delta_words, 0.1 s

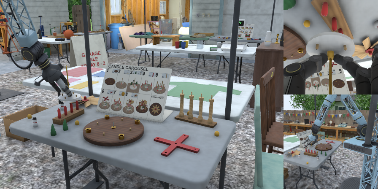R -405 417 1382, 45 85 27, -49 -2 87, 11, tips 0 -19 176, 30 104 173, 0 16 178, -30 104 173. Base. Camera 578, 0 30 95, 100 1 0

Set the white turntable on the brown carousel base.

R right 48 up 4 near 31 cw 10 close 11t500518492i500505497m500471486r500505497 B500500500
